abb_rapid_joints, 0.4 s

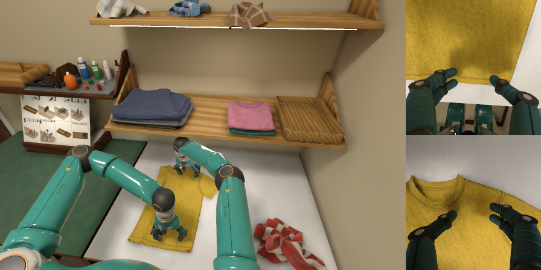R joints 119 27 -92 52 -87 72 -38, 672 -14 820, 21 -2 -98, 0 -100 2, 59, tips 0 -39 146, 12 37 147, -12 37 146. L joints 122 38 -90 121 -88 75 19, 345 -8 821, 1 2 -100, 0 -100 -2, 59, tips 0 39 145, 12 -37 147, -12 -37 147. Torso joints 384. Base. Camera -28 -193 1601, 79 11 -60, 14 -99 -1
T_ROB_R: MoveAbsJ [118.7,26.7,-92.4,52.2,-86.8,72.0,-38.3], vmax, fine, tool0;
T_ROB_R: g_MoveTo 59.1;
T_ROB_R: Set_thumb [0.0,-38.9,145.7];
T_ROB_R: Set_index [11.5,37.2,146.6];
T_ROB_R: Set_middle [-11.5,37.5,146.3];
T_ROB_L: MoveAbsJ [122.3,38.1,-90.3,121.0,-88.1,75.2,18.6], vmax, fine, tool0;
T_ROB_L: g_MoveTo 58.9;
T_ROB_L: Set_thumb [0.0,38.7,145.5];
T_ROB_L: Set_index [11.5,-37.3,146.6];
T_ROB_L: Set_middle [-11.5,-37.3,146.7];
Set_torso [384.2];
Set_base [0.0,0.0,0.0];

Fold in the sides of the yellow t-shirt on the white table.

T_ROB_R: MoveAbsJ [116.4,18.3,-91.3,33.8,-84.2,74.9,-49.1], vmax, fine, tool0;
T_ROB_R: g_MoveTo 59.4;
T_ROB_R: Set_thumb [0.0,-39.2,145.7];
T_ROB_R: Set_index [11.5,37.5,146.7];
T_ROB_R: Set_middle [-11.5,37.3,146.3];
T_ROB_L: MoveAbsJ [120.0,36.5,-92.1,120.2,-91.4,74.0,19.3], vmax, fine, tool0;
T_ROB_L: g_MoveTo 59.5;
T_ROB_L: Set_thumb [0.0,39.2,145.5];
T_ROB_L: Set_index [11.5,-37.7,146.6];
T_ROB_L: Set_middle [-11.5,-37.4,146.8];
Set_base [-0.2,0.0,0.0];
